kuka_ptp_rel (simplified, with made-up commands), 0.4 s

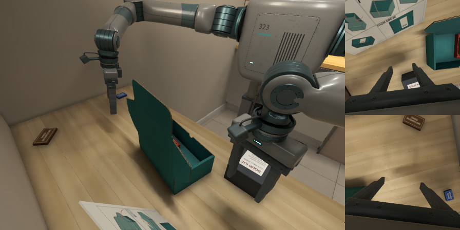R joints 107 72 -119 110 -96 75 -113, 539 -485 1005, 9 -7 -99, -47 -88 2, 126. L joints 84 32 -86 109 -94 93 -117, 558 115 1028, -1 1 -100, -25 -97 0, 70. Torso joints 793. Base. Camera 871 137 1405, -63 -52 -57, -65 76 2

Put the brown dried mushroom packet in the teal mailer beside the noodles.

R: PTP_REL {A1 -2.77, A2 -6.14, A3 -0.10, A4 -15.21, A5 -1.36, A6 -5.60, A7 -3.03}
L: PTP_REL {A1 -0.12, A2 -0.01, A3 -0.08, A4 0.01, A5 -0.15, A6 -0.09, A7 0.01}
SET_torso({t1 1.6})
